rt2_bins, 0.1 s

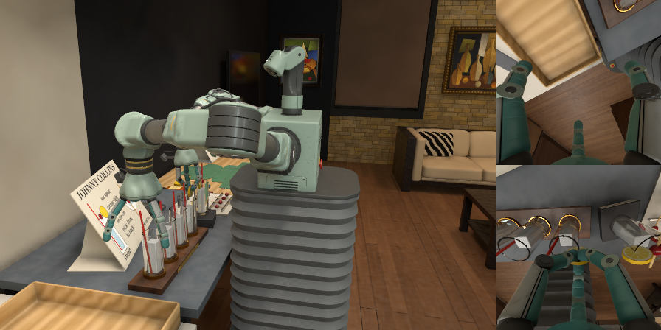R 409 -103 201, -8 0 -100, -54 -84 4, 3, tips 0 -8 146, 6 2 145, -12 7 147. L 320 439 271, 0 0 -100, 0 -100 0, 142, tips 0 82 147, 71 -41 147, -71 -41 147. Base. Camera -93 1225 670, 20 -94 -26, -98 -21 1

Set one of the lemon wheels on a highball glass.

0 128 128 126 128 128 128 255 128 128 128 128 128 128 128 128 128 128 128 128 128 128 128 0 128 128 128 128 128 128 128 128 128 128 128 128
